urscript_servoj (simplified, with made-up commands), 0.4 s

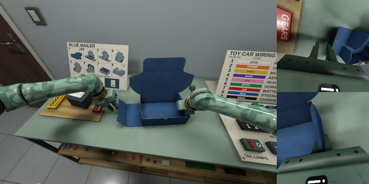R joints 76 44 -88 105 72 -76 78, 546 -181 821, 41 10 -91, 20 -98 -2, 11. L joints 78 54 -84 108 105 -75 84, 477 190 848, 7 -35 -93, 19 -91 36, 25. Torso joints 283. Base. Head 8 46. Camera 166 12 1320, 69 10 -71, 14 -99 0
right: servoj([1.3310, 0.7716, -1.5327, 1.8239, 1.2503, -1.3300, 1.3571])
right: rq_move(230)
left: servoj([1.3549, 0.9400, -1.4661, 1.8786, 1.8253, -1.3115, 1.4679])
left: rq_move(196)
set_torso([0.283])
set_base([0.000, 0.000, 0.0000])
set_head([0.1427, 0.7978])

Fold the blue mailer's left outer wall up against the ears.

right: servoj([1.3089, 0.7689, -1.5340, 1.8100, 1.2061, -1.2934, 1.3492])
right: rq_move(233)
left: servoj([1.2468, 0.9248, -1.3833, 1.8441, 1.8407, -1.0972, 1.2954])
left: rq_move(146)
set_base([0.000, 0.000, -0.0003])
